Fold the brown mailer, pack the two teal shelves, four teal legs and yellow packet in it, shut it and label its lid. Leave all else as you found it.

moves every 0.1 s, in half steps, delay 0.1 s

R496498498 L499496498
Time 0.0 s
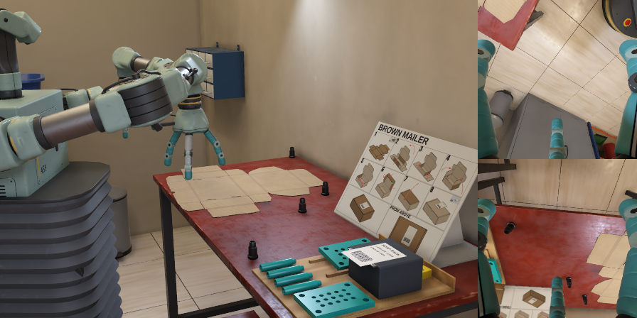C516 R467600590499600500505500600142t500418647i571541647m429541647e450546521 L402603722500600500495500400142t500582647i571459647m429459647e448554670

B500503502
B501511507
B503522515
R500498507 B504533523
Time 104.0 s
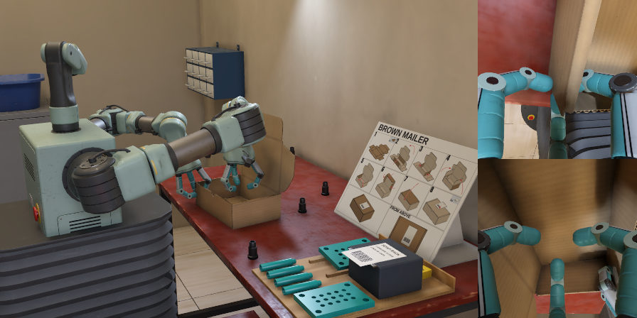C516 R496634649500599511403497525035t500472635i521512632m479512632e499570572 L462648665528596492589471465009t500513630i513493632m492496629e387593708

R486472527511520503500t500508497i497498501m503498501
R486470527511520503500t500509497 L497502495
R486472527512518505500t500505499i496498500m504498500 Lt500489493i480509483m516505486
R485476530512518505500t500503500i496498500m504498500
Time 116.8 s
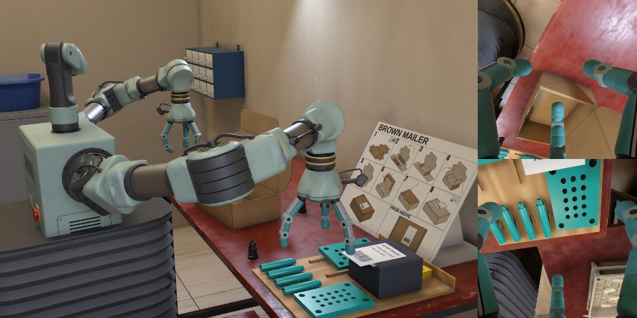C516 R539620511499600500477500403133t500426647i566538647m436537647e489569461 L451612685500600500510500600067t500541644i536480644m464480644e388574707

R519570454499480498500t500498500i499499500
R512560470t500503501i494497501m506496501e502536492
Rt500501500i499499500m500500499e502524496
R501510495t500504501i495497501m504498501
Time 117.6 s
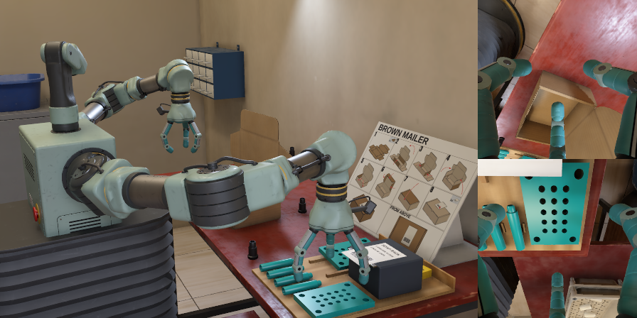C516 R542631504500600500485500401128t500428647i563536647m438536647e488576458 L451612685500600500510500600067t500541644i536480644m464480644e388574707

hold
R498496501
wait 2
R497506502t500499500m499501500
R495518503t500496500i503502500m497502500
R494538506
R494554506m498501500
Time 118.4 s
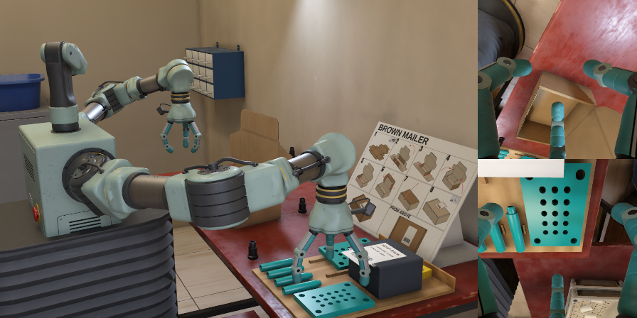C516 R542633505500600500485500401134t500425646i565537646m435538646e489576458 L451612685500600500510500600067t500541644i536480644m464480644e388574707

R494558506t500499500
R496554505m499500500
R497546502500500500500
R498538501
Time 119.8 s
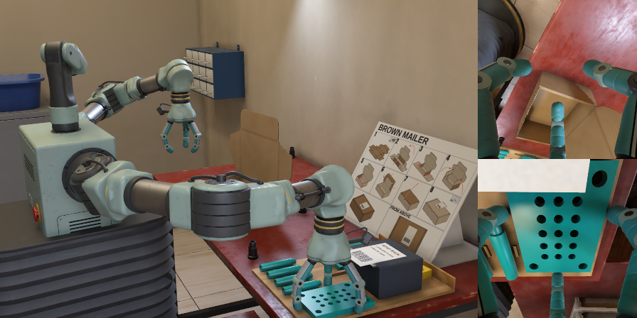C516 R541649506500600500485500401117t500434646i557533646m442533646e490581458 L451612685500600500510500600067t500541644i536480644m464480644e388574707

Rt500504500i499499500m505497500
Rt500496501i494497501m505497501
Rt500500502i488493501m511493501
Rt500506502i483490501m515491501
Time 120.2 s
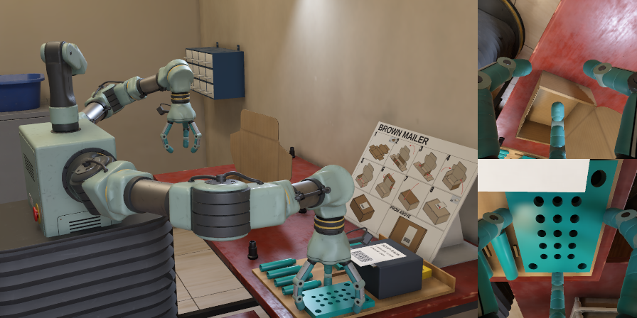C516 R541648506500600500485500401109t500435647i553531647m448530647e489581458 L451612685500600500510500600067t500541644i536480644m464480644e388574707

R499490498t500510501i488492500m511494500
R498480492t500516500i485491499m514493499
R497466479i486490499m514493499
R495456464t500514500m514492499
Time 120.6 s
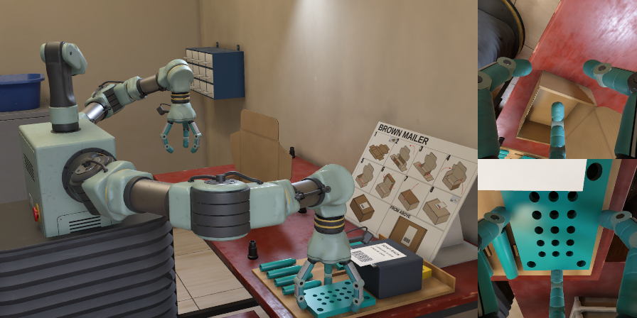C516 R541647505500600500485500401104t500436647i551530647m451528647e489581457 L451612685500600500510500600067t500541644i536480644m464480644e388574707

R496450449i485488499m513490499
R496446442i485487499
R497428455
R498412473
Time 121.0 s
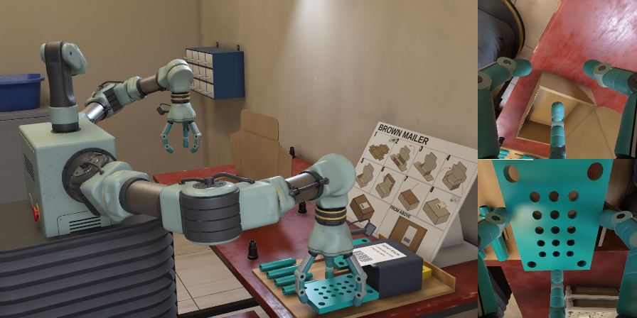C516 R541639497500600500485500401104t500435647i551529647m451528647e484581453 L451612685500600500510500600067t500541644i536480644m464480644e388574707

R498414492
R496432498t500513500i486487499m512491499
R497460499
hold
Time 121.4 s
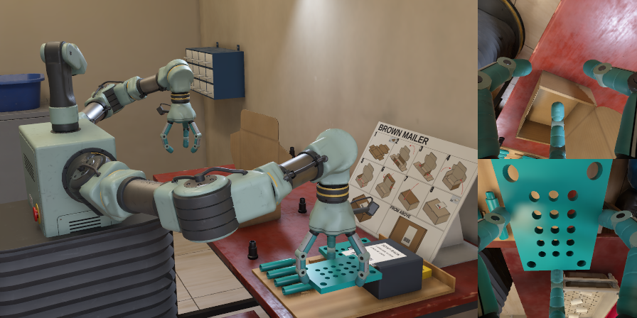C516 R541626495500600500485500401104t500434647i551528647m451527647e484578454 L451612685500600500510500600067t500541644i536480644m464480644e388574707

hold
R498496501t500514501i487488499m511491499
hold
R496494505
R485486525500504500500t500513501i487487499m510491499
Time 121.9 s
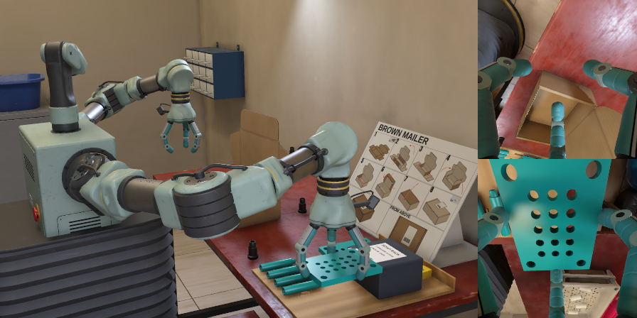C516 R541625494500600500485500401104t500434646i552527647m451527647e484577454 L451612685500600500510500600067t500541644i536480644m464480644e388574707

R474476555500510500500
R462478594500526500500
R453486625500540500500i487488499m509491500e538468545
R450496643500550500500
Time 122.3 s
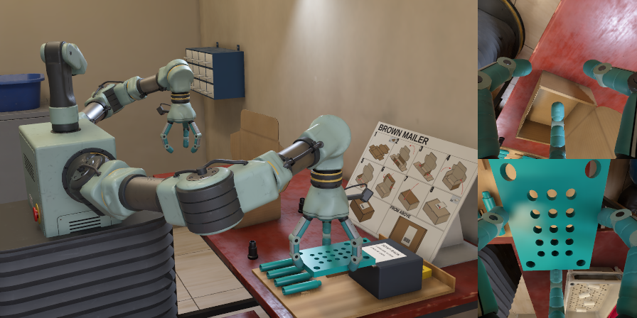C516 R538622502500600500480500402104t500433646i552527647m451526647e486576456 L451612685500600500510500600067t500541644i536480644m464480644e388574707

R448498651500554500500i488489499m508492500
R448500651500556500500
R448500651503556501500
R448500649503556501500
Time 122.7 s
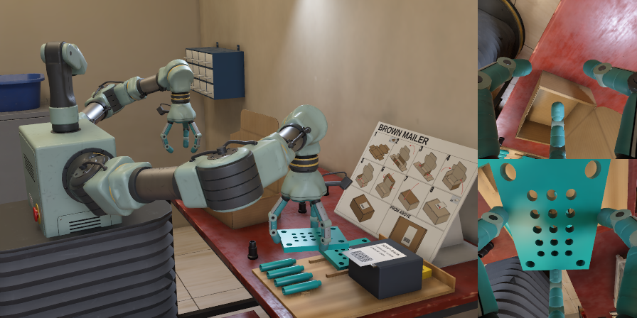C516 R530622527500600499451499413104t500433646i551527647m451526647e495570467 L451612685500600500510500600067t500541644i536480644m464480644e388574707

R448500649503556501500t501514501m508491499
R448500649502556499500
R449500650502556499500
R448500651500556500500e546492638
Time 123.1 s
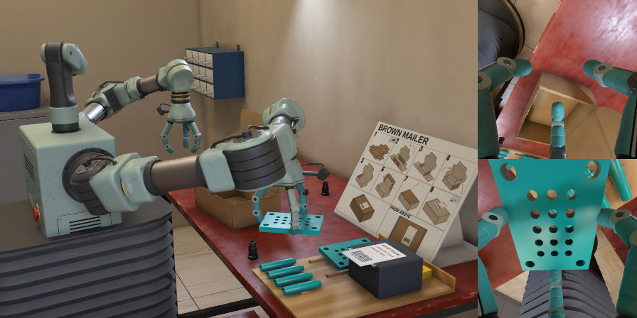C516 R521623553500600499426499433104t500433646i551527647m450525647e505568485 L451612685500600500510500600067t500541644i536480644m464480644e388574707

R449500650501556502500e537494643
R448500649500554500500t501513502i489490500m507493500
R448500649502552499500
R447500647502548499500t501513501i490490499
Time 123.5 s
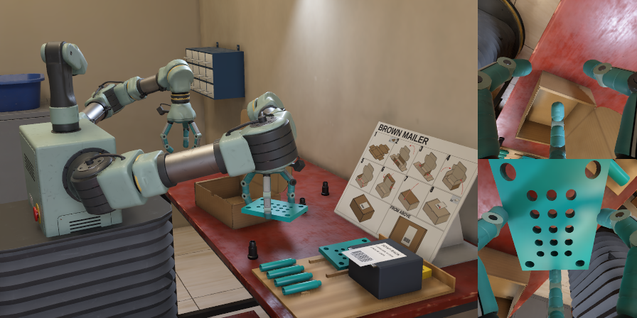C516 R512623582499600499407499464105t500432646i551526647m450525646e513566515 L451612686500600500510500600067t500541644i536480644m464480644e388574707

R446500648503542501500t501516501i489489499m508492500
R445500646503534501500t501516501m509492500
R443502645502526499500t501515501
R443500645502522499500t501515501
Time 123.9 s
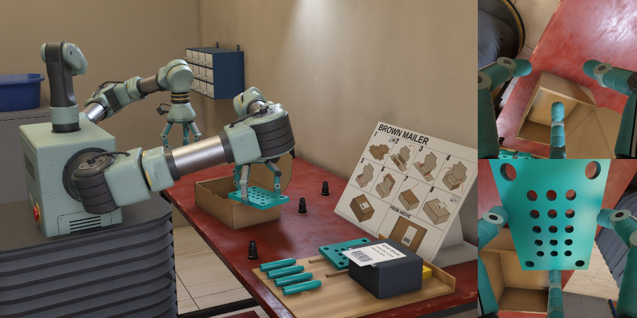C516 R504624605499600499401499485105t500433647i551527647m450525647e512567535 L451612686500600500510500600067t500541644i536480644m464480644e388574707

R443500645502520499500t501515501
R444500642502518499500
R451504638502516499500
R470510627502512499500
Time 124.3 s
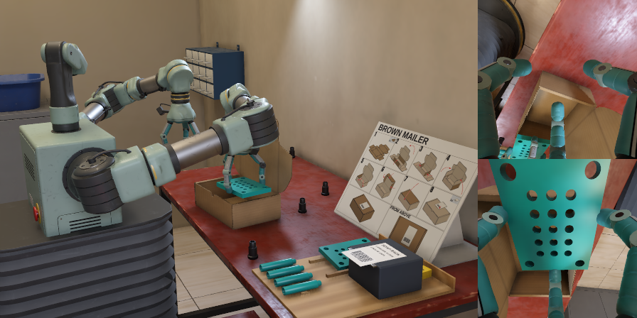C516 R494624630499600499400499498104t500433647i551527647m450525647e505568560 L451612686500600500510500600067t500541644i536480644m464480644e388574707

R488520614
R499536582502504499500
R504552551
R505568520
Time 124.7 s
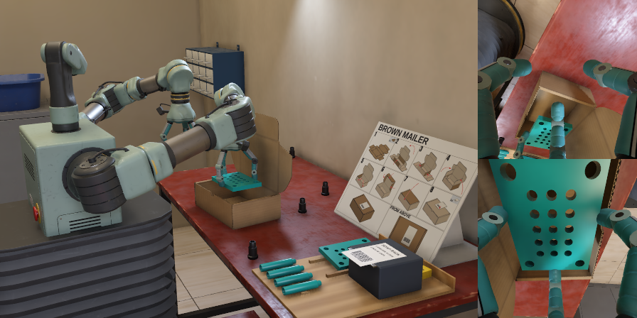C516 R490629652499600499400499504104t500433647i551527647m450525647e492572582 L451612686500600500510500600067t500541644i536480644m464480644e388574707

R503576505
R499576498
R498570497
R499556498
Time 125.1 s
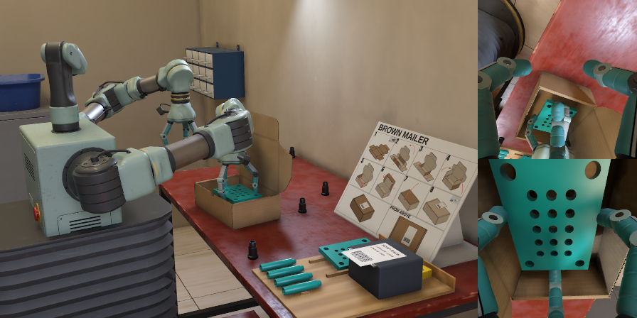C516 R491642654499600500400499504104t500433647i551527647m450525647e493581583 L451612686500600500510500600067t500541644i536480644m464480644e388574707

R501542497
R501526497
R500514496
hold
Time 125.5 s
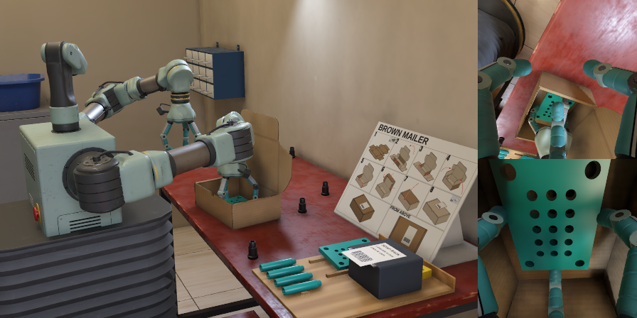C516 R491649654499600500400499504104t500433647i551527647m450525647e493585583 L451612686500600500510500600067t500541644i536480644m464480644e388574707

R498500497
hold
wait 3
R499498494
hold
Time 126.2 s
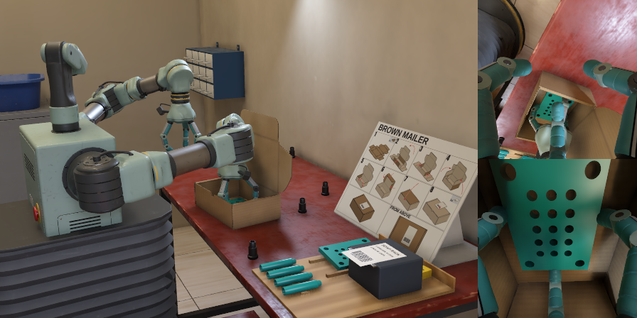C516 R491650654499600500400499504104t500433647i551527647m450525647e493585583 L451612686500600500510500600067t500541644i536480644m464480644e388574707

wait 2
Rt501511501i491491500m506494500
Rt500504500i497497500m502498500
Rt500499500i501500500m499500500
Rt500498500i502501500m498501500
Rt500497500i503501500m497502500
Rt500497500i504502500m496502500
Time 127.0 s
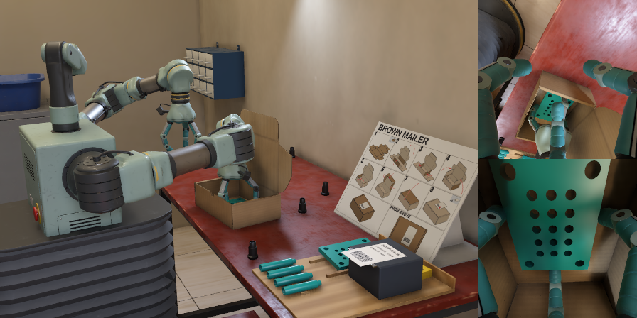C516 R491650653499600500400499504108t500430646i552528647m449525647e493585583 L451612686500600500510500600067t500541644i536480644m464480644e388574707

Rt500495500i509506500m491507500
Rt500499500i507506500m493507500
Rt500502501m495506500
Rt500504501
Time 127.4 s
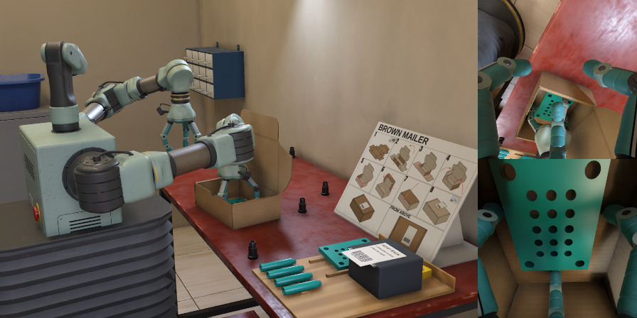C516 R491650653499600500400499504124t500426646i560533647m441532647e493585583 L451612686500600500510500600067t500541644i536480644m464480644e388574707

Rt500503500i500501500m499502500
Ri500501500
R498496497
R498484497
R498468497
R499438498
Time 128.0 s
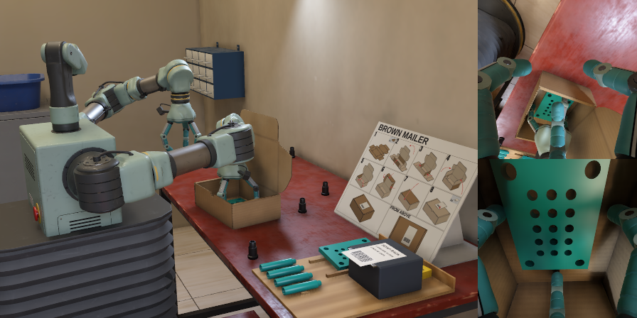C516 R491648653499600500400499504124t500430646i560535647m439535647e493584583 L451612686500600500510500600067t500541644i536480644m464480644e388574707

R499412498
R500392496
R499390494t500497500i503502500m497502500
R500414484
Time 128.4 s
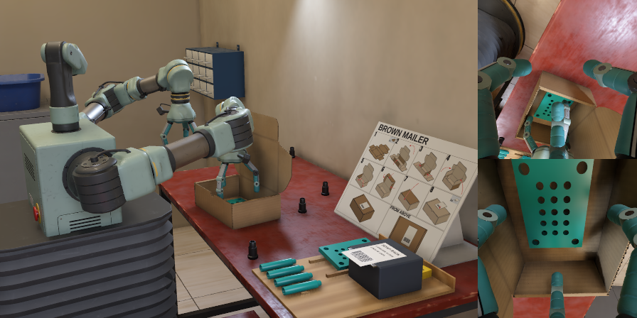C516 R491635653499600500400499504124t500430646i560535647m439535647e492577582 L451612686500600500510500600067t500541644i536480644m464480644e388574707

R501446474t500496500i503502500m497502500
R502474464t500495500i504503500m496503500
R502486460t500497500i503502500m498502500e525500471
R500488461t500494500i505503500m495503500
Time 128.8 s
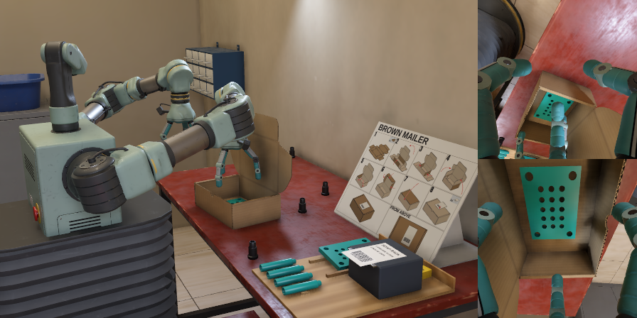C516 R491626649499600500400499504137t500424646i566538647m434538647e494569578 L451612686500600500510500600067t500541644i536480644m464480644e388574707

R500490461t500498500i502501500m498501500
R502490460t500493499i506503499m494503499
R501492455t500498500i502501500m498501500
R509492441t500492497i507504497m493504497
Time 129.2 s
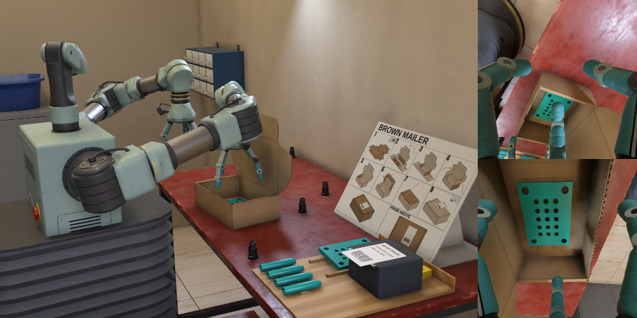C516 R492624642499600500400499504142t500417646i572541646m429541646e499568572 L451612686500600500510500600067t500541644i536480644m464480644e388574707

R517492423t500499499i501501499m499501499
R530490401t500491495i508504495m492504495
R537490385t500499500i501501499m499501499
R543490375t500491495i508505494m492505494
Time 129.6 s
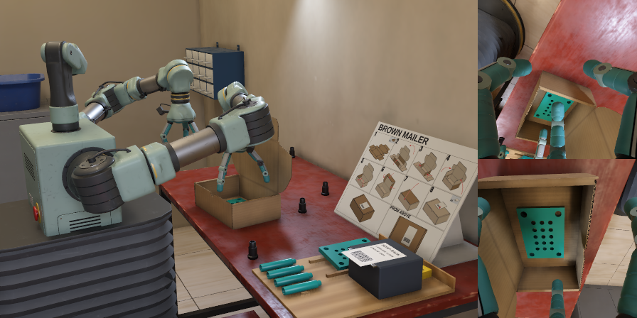C516 R495623630500600500400500504142t500412643i576544643m424544644e504568562 L451612686500600500510500600067t500541644i536480644m464480644e388574707

R543492372t500501501i499500500m500500499
R547492375t500493495i507504495m493504495
R555492380499500503500t500499499i501500499m499501499
R574490389501502502500t500491494i508504494m492504494
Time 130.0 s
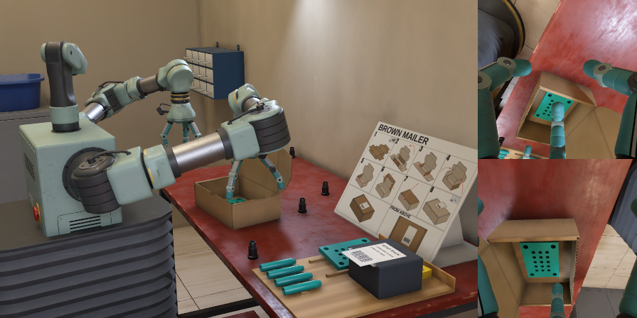C516 R503622609500600500400500504142t500407640i580546640m420546640e511567541 L451612686500600500510500600067t500541644i536480644m464480644e388574707

R594488399504504502500t500494495
R615488411505506501500
R629486420506508503500
R638488423506508503500
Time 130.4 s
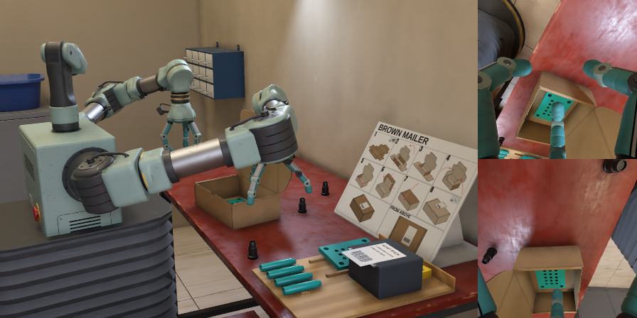C516 R522621591498600503400497507142t500401635i586549636m414549635e513567519 L451612686500600500510500600067t500541644i536480644m464480644e387574707

R641486424508508502500
R640486422508508502500
R637490424508508502500
R621512426507508500500
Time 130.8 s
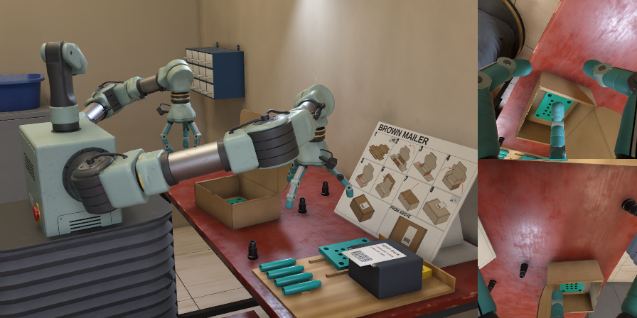C516 R546619578495600508401494511142t500400635i586549635m414550635e513567512 L451612686500600500510500600067t500541644i536480644m464480644e387574707

R600538434
R566560447
R538564462
R515548477
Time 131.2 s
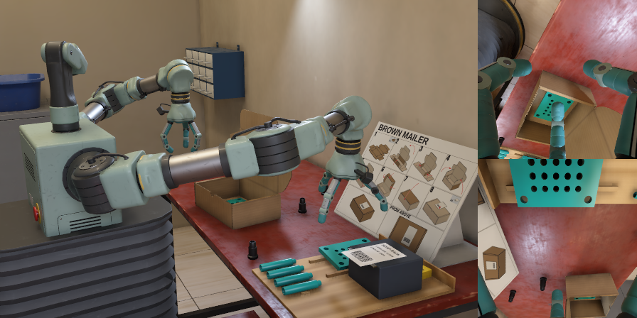C516 R561627568495599511401494513142t500400635i586549635m414550635e514573511 L451612685500600500510500600067t500541644i536480644m464480644e387574707

hold
hold
R496498500500500500500
hold
hold
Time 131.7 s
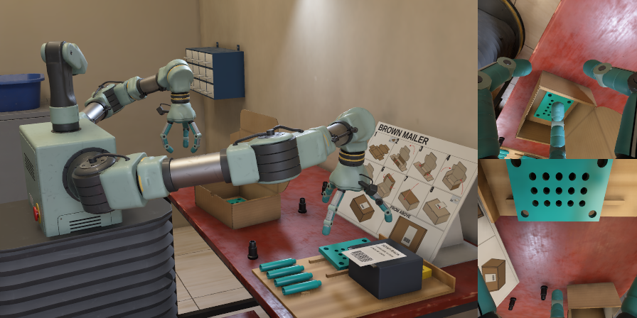C516 R561630567496599510401494513142t500400635i586549635m414550635e514574510 L451612685500600500510500600067t500541644i536480644m464480644e387574707

R497506499
R496518500
R494538501
R492554502
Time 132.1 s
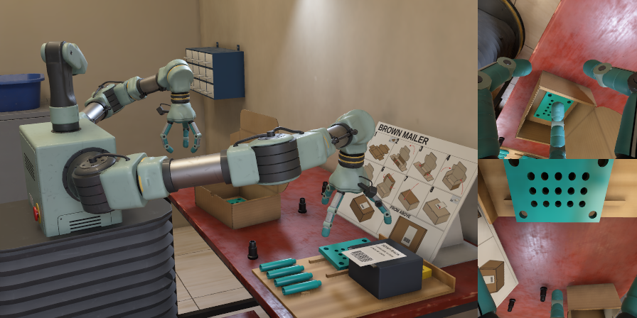C516 R561633568495599510401494513142t500400635i586549635m414550635e514576510 L451612685500600500510500600067t500541644i536480644m464480644e387574707

R494558501
R496552500
R497542499
R497536499
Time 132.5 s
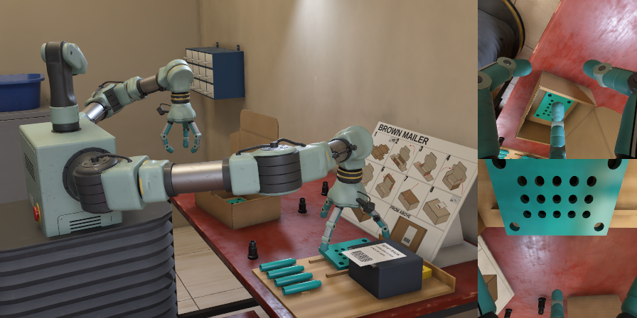C516 R560643568495599510401494513142t500400635i586549635m414550635e515582509 L451612685500600500510500600067t500541644i536480644m464480644e387574707

R497528499
R497518499
R499508498
hold
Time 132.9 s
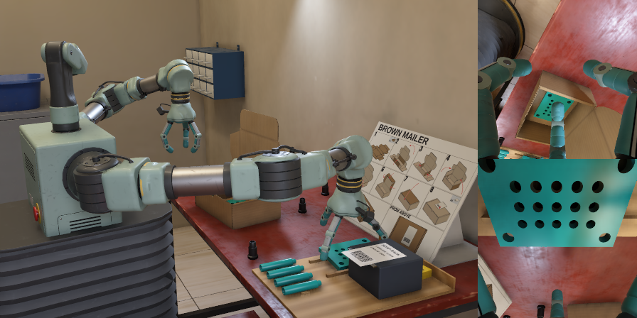C516 R560647568496599510401494513142t500400635i586549635m414550635e515584509 L451612685500600500510500600067t500541644i536480644m464480644e387574707

hold
hold
Rt500508506i492495506m508496506
Rt500511509i489494509m511494509
Rt500511508i489494508m511494508
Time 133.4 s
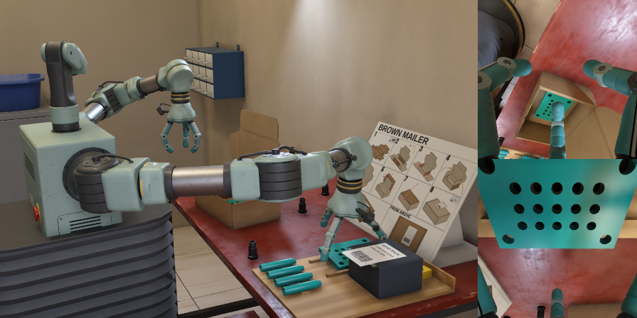C516 R560647568496599510401494513142t500406640i581546640m419547639e515584509 L451612685500600500510500600067t500541644i536480644m464480644e387574707

Rt500511507i489494507m510494507
Rt500502500i497499501m502499501
Rt500503500i494496502m505497502
R497498499501500502500t500506502i489492505m510494504
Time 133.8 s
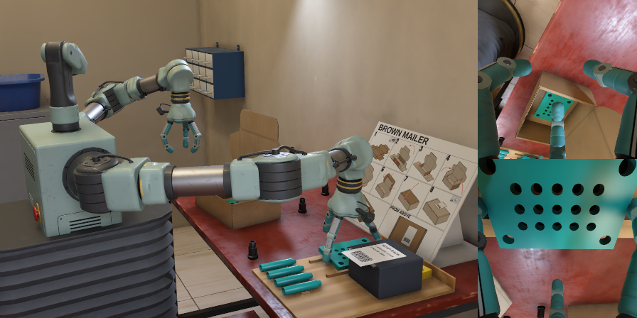C516 R560647568496599510401494513142t500413643i574544644m426542645e515584509 L451612685500600500510500600067t500541644i536480644m464480644e387574707

Rt500510504i486491506m514492505
R497494499i488491505
R497488499t500517506i484487506m513493504
R497476499t500517506i486485506
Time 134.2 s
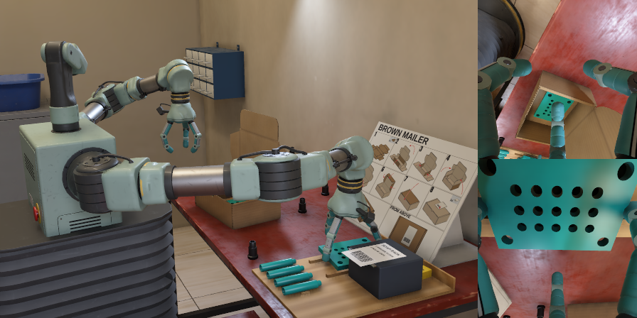C516 R560647568495599511401493513142t500414644i570544645m439535649e515584509 L451612685500600500510500600067t500541644i536480644m464480644e387574707

R497460499t500515506i487484506
R497444499t500511504i491484505m499500500
R499430498t499509503i494486504m494503499
R499420498t499507502i496488503m491505498
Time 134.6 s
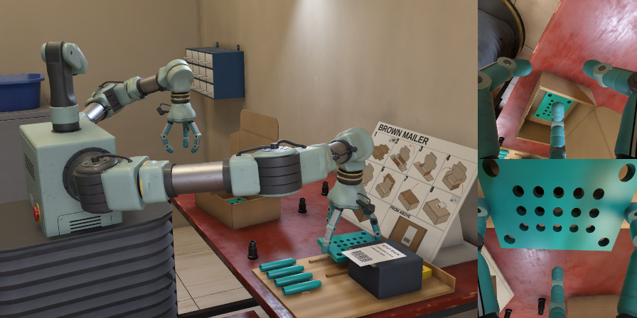C516 R560640568495599511401493513138t500415645i570545645m445532651e515581509 L451612685500600500510500600067t500541644i536480644m464480644e387574707

R499412498t499506502i497491503m491505498
R497418499t499510504i492488505m499501500
R497436499t499512504i488486506m504498501
R497460499t499512504i486486506
